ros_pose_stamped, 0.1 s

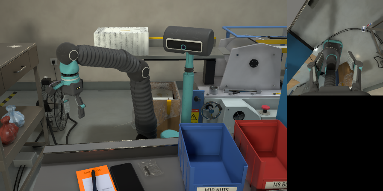R 477 14 90, 0 -1 -100, 19 -98 1, 68. Camera 989 896 576, -66 -65 -39, -70 71 0
pose: {position: {x: 0.4765, y: 0.0136, z: 0.0903}, orientation: {x: 0.996, y: 0.094, z: 0.000, w: 0.004}}
gripper: {position: 0.0678}

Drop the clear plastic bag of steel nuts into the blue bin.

pose: {position: {x: 0.4709, y: 0.0640, z: 0.0891}, orientation: {x: 0.988, y: 0.155, z: 0.001, w: 0.000}}
gripper: {position: 0.0671}
